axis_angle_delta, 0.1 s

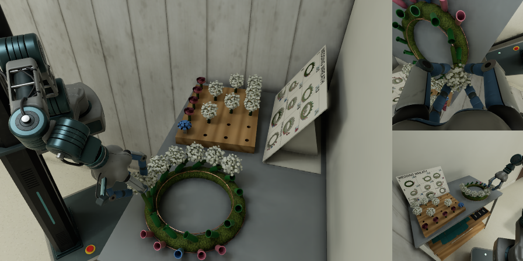R 120 -532 129, 47 7 -88, -25 97 -6, 49, tips 0 -34 156, 34 0 157, 0 34 157, -30 0 157. Base. Camera -19 -1117 796, 38 66 -65, 86 -51 -2

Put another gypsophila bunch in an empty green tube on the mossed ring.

position: 0.1 -0.1 -0.1; rotation: 0.55 0.44 -0.70 0.7; gripper: 3.4; thumb: 0.0 1.4 -0.5; index: -2.3 0.0 -1.0; middle: 0.2 -2.2 -0.9; ring: 2.1 0.0 -0.9
base: 0.0 0.0 0.0
